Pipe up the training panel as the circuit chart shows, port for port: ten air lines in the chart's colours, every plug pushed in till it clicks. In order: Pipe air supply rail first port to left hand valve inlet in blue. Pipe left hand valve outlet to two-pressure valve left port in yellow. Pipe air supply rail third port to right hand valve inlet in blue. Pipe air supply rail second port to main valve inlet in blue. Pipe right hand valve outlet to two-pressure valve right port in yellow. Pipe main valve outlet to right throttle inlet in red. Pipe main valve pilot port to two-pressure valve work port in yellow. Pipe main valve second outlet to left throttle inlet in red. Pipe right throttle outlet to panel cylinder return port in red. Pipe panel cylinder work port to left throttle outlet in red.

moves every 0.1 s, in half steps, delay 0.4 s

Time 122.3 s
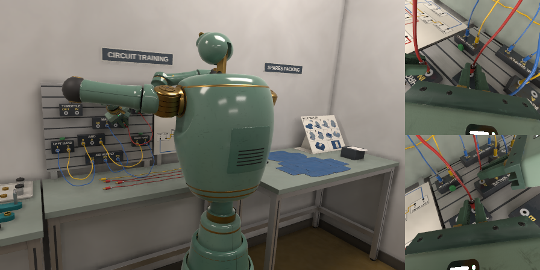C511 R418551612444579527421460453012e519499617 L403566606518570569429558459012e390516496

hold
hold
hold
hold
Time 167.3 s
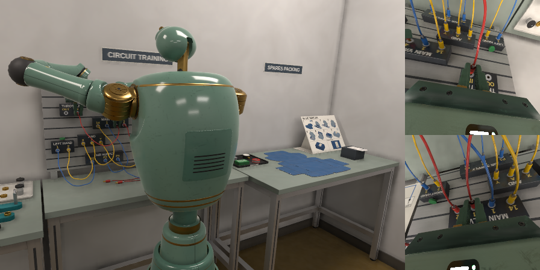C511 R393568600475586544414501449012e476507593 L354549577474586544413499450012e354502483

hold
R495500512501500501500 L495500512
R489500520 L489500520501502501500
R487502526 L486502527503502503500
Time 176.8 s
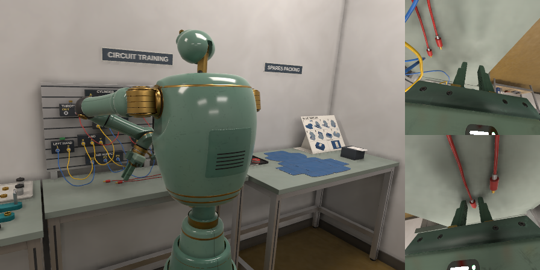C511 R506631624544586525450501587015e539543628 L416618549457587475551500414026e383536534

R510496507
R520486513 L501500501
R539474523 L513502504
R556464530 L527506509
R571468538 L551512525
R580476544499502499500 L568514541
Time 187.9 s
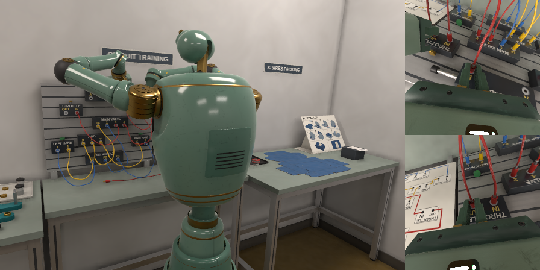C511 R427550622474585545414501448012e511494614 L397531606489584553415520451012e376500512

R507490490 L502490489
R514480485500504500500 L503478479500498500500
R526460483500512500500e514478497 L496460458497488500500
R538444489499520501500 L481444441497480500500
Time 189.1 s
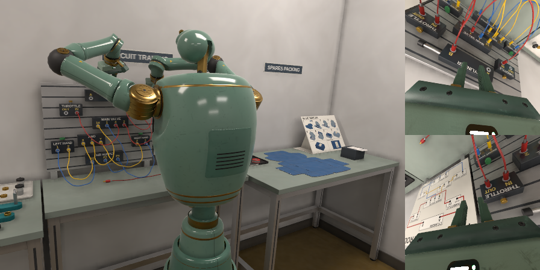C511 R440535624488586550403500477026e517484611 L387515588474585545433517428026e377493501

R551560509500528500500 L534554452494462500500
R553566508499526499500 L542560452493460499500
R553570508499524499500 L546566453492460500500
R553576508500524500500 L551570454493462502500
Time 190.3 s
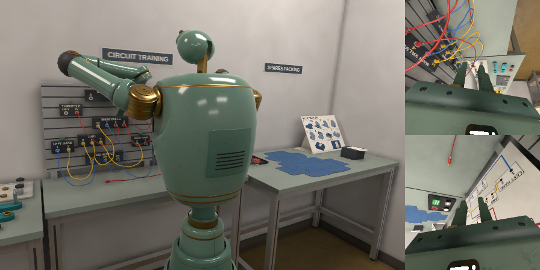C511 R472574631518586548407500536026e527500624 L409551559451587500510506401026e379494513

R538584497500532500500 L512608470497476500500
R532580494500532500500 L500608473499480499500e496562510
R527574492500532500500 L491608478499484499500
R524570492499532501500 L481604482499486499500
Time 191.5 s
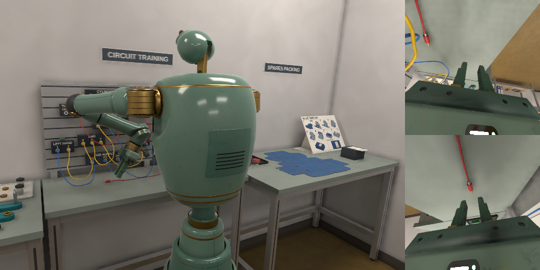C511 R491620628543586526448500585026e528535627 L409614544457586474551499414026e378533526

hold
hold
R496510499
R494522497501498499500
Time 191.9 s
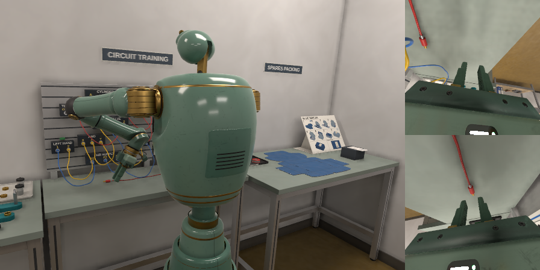C511 R491622628543587524451500587026e528538627 L407618544457586474551500414026e377536525

R493532496501496499500
R491536498
R496534499
R499524499
R500512500
hold
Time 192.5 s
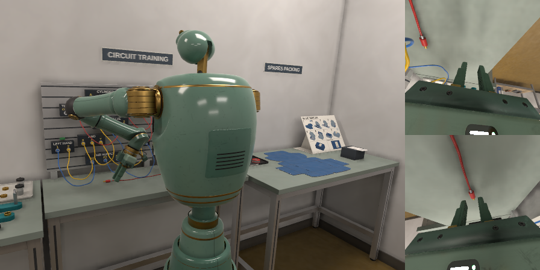C511 R490626628544586525450500587026e526540626 L407618544457586474550500414026e377536525

R500504500499498501474
hold
hold
hold
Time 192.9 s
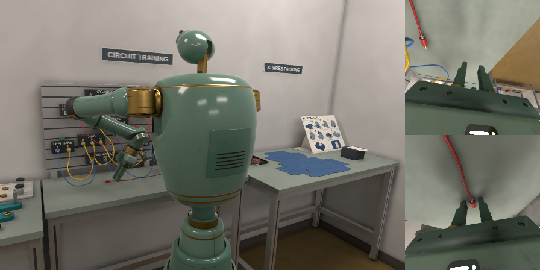C511 R489631627544586525450500586026e525544624 L407617544457586474550500414026e377536525

hold
R500502503501500501500
hold
hold
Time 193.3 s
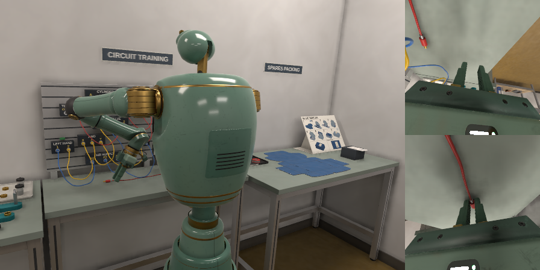C511 R489631627543587525449501586012e525544624 L407618544457586474551500414026e377536525

R509496508 L513500504
R520488513 L529504507
R541476524 L556506519
R558468532e559474522 L576508530
R572468540e572474523 L589508545e561522581
R578476542 L591510554e570520584
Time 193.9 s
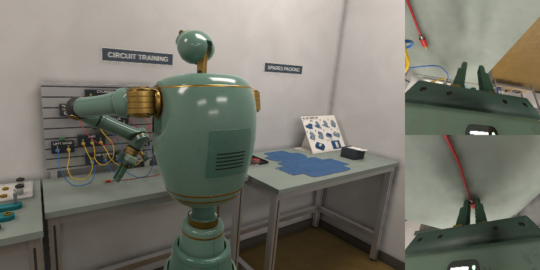C511 R490631628543587525449500586012e526544625 L409618545457586474551500414026e378536525

R581482545 L590510562
R582488546 L589508563
R584488548 L588506567503500500500
R585490546 L586506572
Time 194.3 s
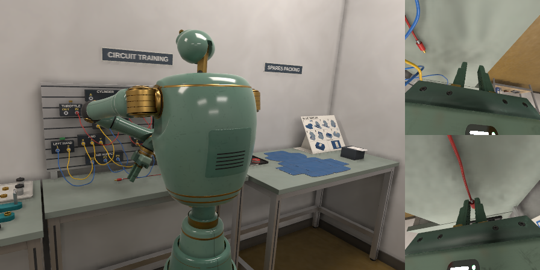C511 R503625635542587526449500586012e538538629 L425620552457586474551500414026e387541539

R584488548 L580506579501500499500
R584490548 L568506585
R582490546500502497500 L548504596e578506531
R580490544 L525500602e569502523
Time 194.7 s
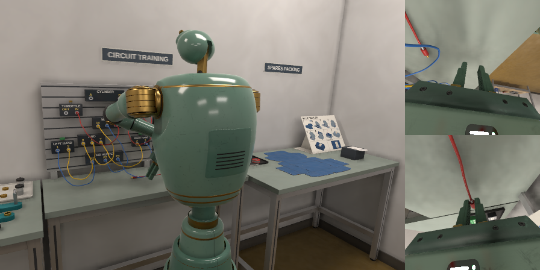C511 R520622645542587526449500586012e554534631 L443621566456586474551500414026e404544554

R564490534 L490496602
R546492526 L464494595503500500500
R525496515 L452494575
R509498505 L454494553
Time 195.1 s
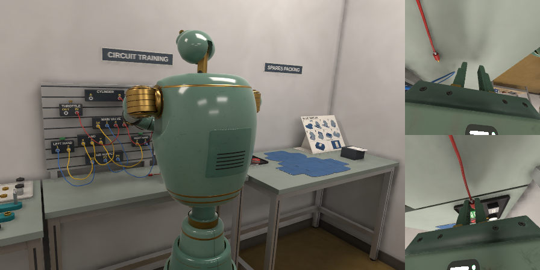C511 R537621655543587525450500586012e569530630 L456622585457586473551499414026e422546563

L467496530
L482496513
hold
hold
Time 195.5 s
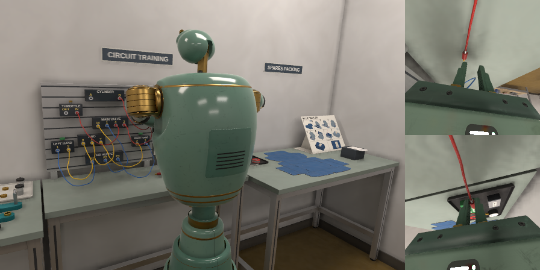C511 R545620660543587525450500586012e577529628 L450621602457586473552499414026e431544566

L499500499
hold
hold
hold
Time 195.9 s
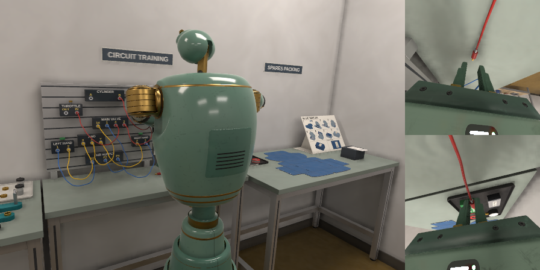C511 R546620660544586525450500586012e577528628 L447621605457587474551500414026e432544566

L503510500
L506522503
L507534504500502500500
L507538504
L504532501
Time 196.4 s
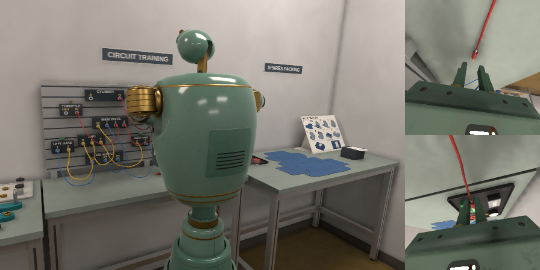C511 R545620660544586525450500586012e577528628 L447621605457587474551500414026e431544566

L501522499
L501510499
L501504499
hold
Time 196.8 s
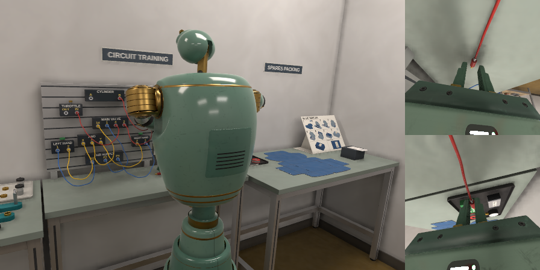C511 R545620660544586525450500586012e577529628 L448627606457586474551500414026e436548566

L500502500500500500474
hold
hold
hold
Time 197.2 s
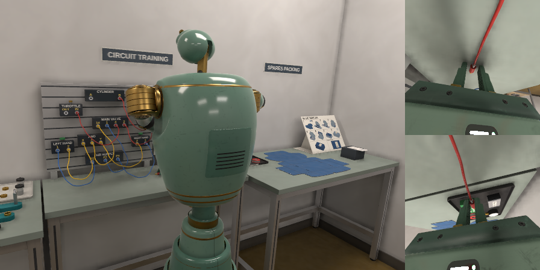C511 R545619660544586525450500586012e577528628 L448630606457586475551500414026e438550565

hold
hold
R500494500 L501490499
R500486497 L501474499
R501472493 L506446497
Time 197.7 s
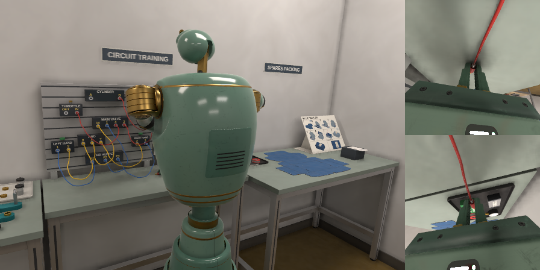C511 R545620660544586525450500586012e577529628 L448630606456586474551500414012e438550565

R501462487 L512424490
R505456474 L520416475e465448506
R511456464 L531420461
R517460453499500501500 L539432446
R521466445 L546444436
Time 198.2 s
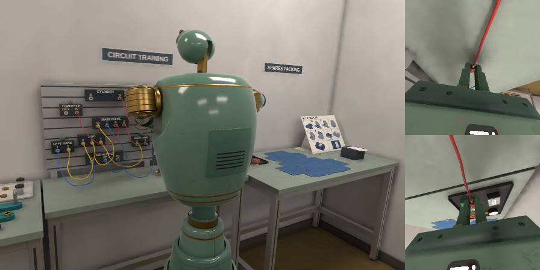C511 R545617660543586525450500586012e578527628 L449625606457587475550500414012e435546566

R525472441 L550458432
R525476444 L547470432
R518484457 L536482446
R512490473 L523488467
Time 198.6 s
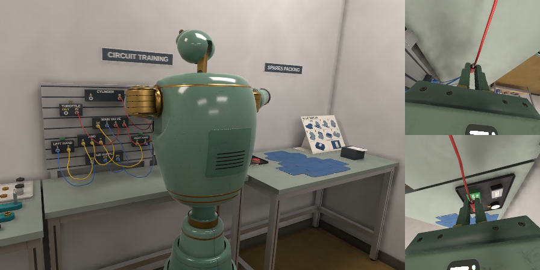C511 R547608653543587526449500586012e584522625 L455609599457587476550501414012e428536567

L512494484
R501498496
hold
hold
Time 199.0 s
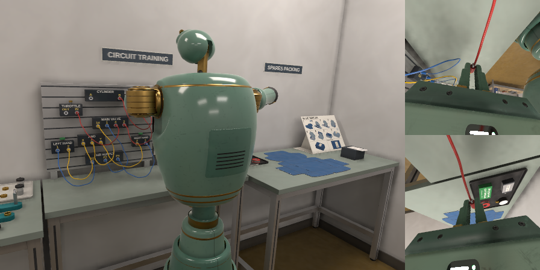C511 R552603641542587525449500586012e592520621 L465602585456587475550500414012e428532568

hold
B500507500
B500520500
B500534500
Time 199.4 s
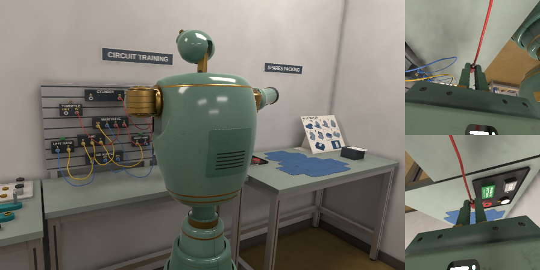C511 R553602641543587525449500586012e592520621 L466601584457586475551500414012e428532568

B500546500
R497496497501500499500 B500554500
B500558500
B500558500
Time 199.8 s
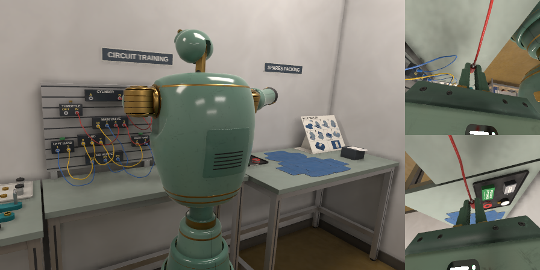C511 R547603637542587525449500586012e586520617 L460601580456586474550500414012e421532564

B500553500
B500544500
B500533500
R504502501 B500519500
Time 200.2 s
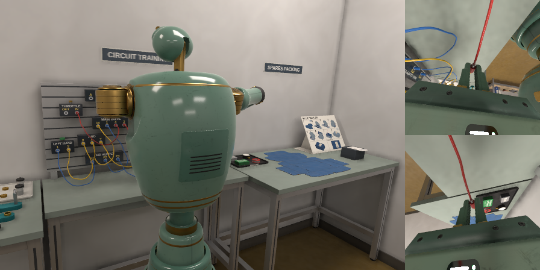C511 R529602627543587525449500586012e571520608 L442601570457586475551500414012e406532555

hold
hold
hold
hold
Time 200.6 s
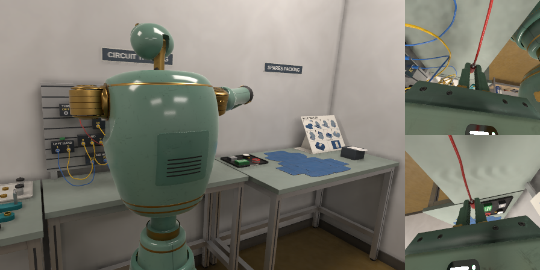C511 R513602617543586526449500586012e553520598 L426601561457587475550500414012e389532545

hold
hold
hold
hold
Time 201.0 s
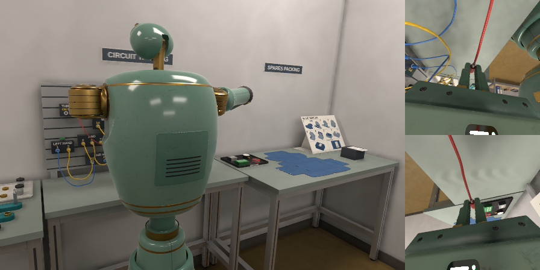C511 R514602618543587525449500586012e553520598 L427601561456586475550500414012e389532545

hold
R490488496500498500500 L503494497500504500500
R478476491500494500500 L507490493501510499500
R460458485501488501500 L509480487503518500500
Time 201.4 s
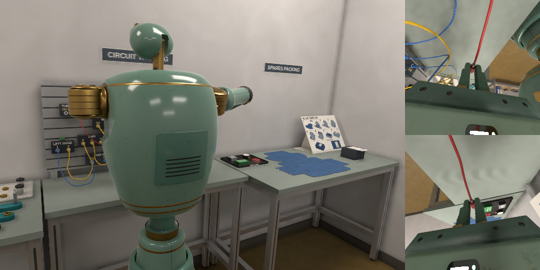C511 R514602618543587525449500586012e553520598 L427601561457586475551500414012e389532545

R444440478500482503500 L509470481503524500500
R431428472500478503500 L506462479503528500500
R422424469500474503500 L499456480504530498500
R418426468502472504500 L488452483504532498500
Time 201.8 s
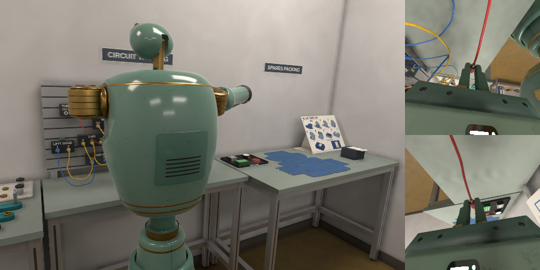C511 R511599617542587527447500585012e552518598 L428600560456587477546500411012e389531545

R418426468502472504500 L478450485503532500500
R417426466500472503500 L470448488503530500500
R415428465500470503500 L463446490503530500500
R412428462500468506500 L453444492503530500500e445450471
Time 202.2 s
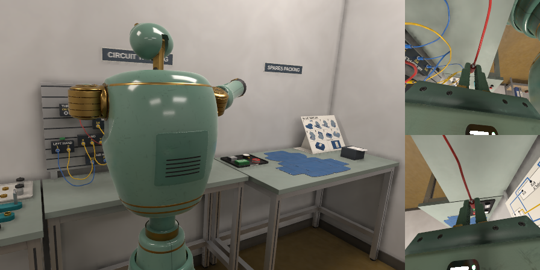C511 R496584611534587534433498574012e545511601 L428592556453588490526503404012e388524545

R412430462500468506500 L446442494503530500500
R412432462500466506500 L438438497504530498500
R411432461502466504500 L431436498504530498500
R411434458502466504500 L425436499503530500500
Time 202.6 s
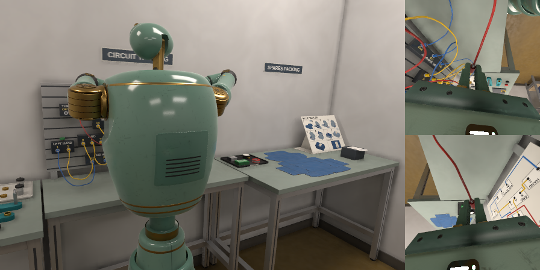C511 R479569604524588542419495558012e533501603 L422581554452588504503506400012e381513542

R408434458500464506500 L419434499503530500500
R409436460500464506500 L415434500504530501500
R409438460502464507500 L412434503504528501500
R406440457502462507500 L411436505503528500500e427486381
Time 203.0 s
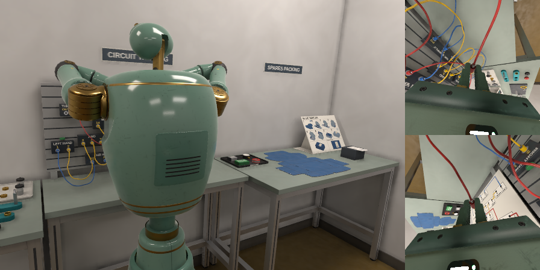C511 R460555596511588547407492536012e520491602 L408568554456588517481510402012e366502531

R405442458500462506500 L412440503504530498500e437502379
R402446461502464504500 L414444505506530500500e447512383
R399450461503464506500 L415446506506530500500
R398456463502464507500 L420454505503530500500
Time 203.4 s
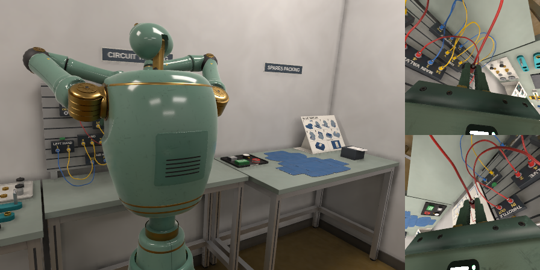C511 R439540586493587548401487507012e504482596 L387552554462588530458512410012e346492504

R395462466502466507500e438502478 L424462506504530501500
R391472470502468507500e431510477 L431476510504530501500
R387486475502470504500e428514474 L440492512506530500500
R386504485502472504500e427524476 L452514513504528498500
